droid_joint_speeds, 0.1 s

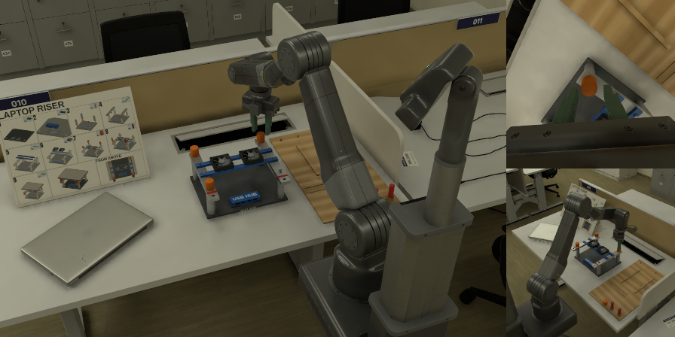R joints -11 48 65 0 67 -120, 660 55 152, 0 0 -100, -74 -67 0, 37. Torso joints 454. Base. Camera -843 581 1213, 75 -25 -61, -33 -94 -2

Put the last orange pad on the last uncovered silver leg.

[0.17, -0.52, 0.73, -0.01, -0.20, -0.17, 0.63, 0.000, 0.000, 0.000, 0.00]
